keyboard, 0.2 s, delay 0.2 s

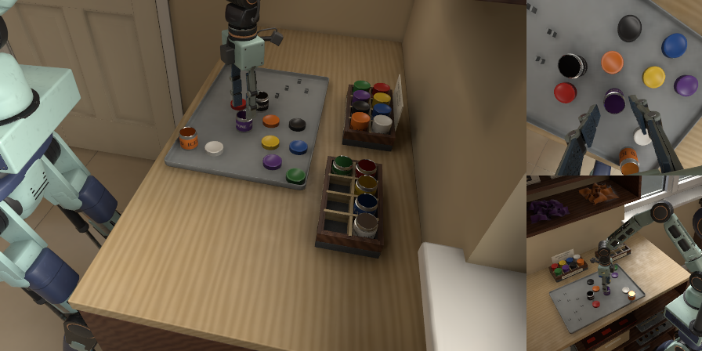R -34 559 850, 1 100 0, 53 0 -85, 56. Base. Camera 637, 2 69 73, 100 -3 0

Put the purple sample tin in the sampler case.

> f4 x40
